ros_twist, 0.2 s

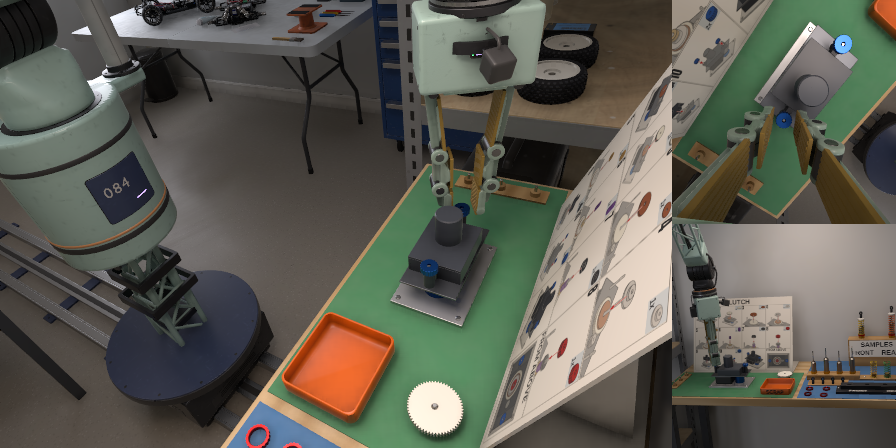R 854 90 102, 0 -3 -100, -87 -49 1, 29. Camera 998 -371 475, -48 60 -65, 84 51 -15

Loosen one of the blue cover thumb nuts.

twist: {linear: {x: -0.001, y: -0.001, z: 0.008}, angular: {x: 0.00, y: -0.04, z: -1.46}}
gripper: {position: 0.029}
